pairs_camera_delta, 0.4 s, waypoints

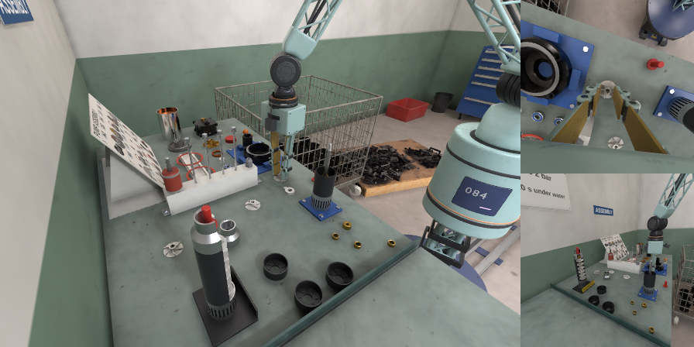R 72 -12 877, 1 84 55, 66 41 -63, 31. Base. Camera 508, -1 -83 -55

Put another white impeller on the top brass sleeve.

position x=+1 y=+2 z=+1 rotation rx=+0.2 ry=+0.3 rz=+0.5 grip=-10 | base forward=+0 left=+0 turn_left=+0.0
